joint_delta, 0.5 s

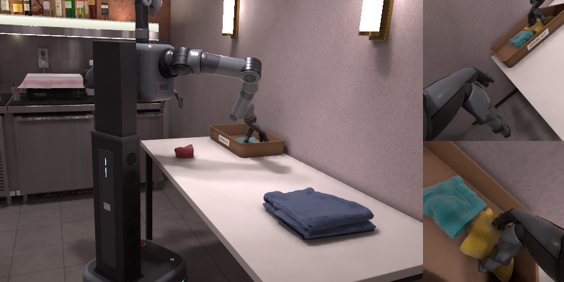R joints 62 73 -102 104 37 -49 106, 555 -326 841, -13 7 -99, 85 -50 -15, 87, tips 16 -5 124, 28 98 125, 6 99 125, -17 98 122. L joints 5 65 -18 131 55 -62 13, 492 224 989, 0 1 -100, -82 57 0, 96, tips 17 13 122, 29 -106 123, 6 -107 125, -18 -107 121. Torso joints 729. Base. Camera -1183 -1324 1367, 78 58 -25, 60 -80 4

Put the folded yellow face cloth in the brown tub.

R506511503513515496489499t500500500i500499500m500500500r500501499 Lt500500501i500500500m500500500r500501500 B500500500
